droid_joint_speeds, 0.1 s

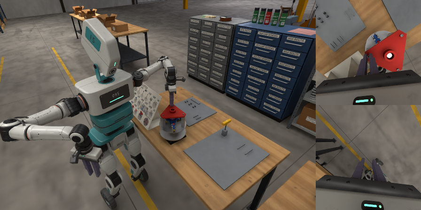R joints 128 66 -121 113 -75 89 -77, 399 -328 1028, 0 0 -100, -86 -50 0, 30. L joints 67 99 -51 137 -76 98 92, 263 375 1024, 0 0 -100, 79 -62 0, 9. Torso joints 385. Base. Camera 1042 -475 1789, -61 56 -56, 70 72 -5

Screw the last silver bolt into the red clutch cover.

[0.00, 0.00, 0.00, 0.01, 0.00, 0.00, 0.00, 0.77, -0.01, 0.05, 0.00, 0.00, 0.02, -0.06, -2.30, 1.00, 0.000, 0.000, 0.000, 0.00]
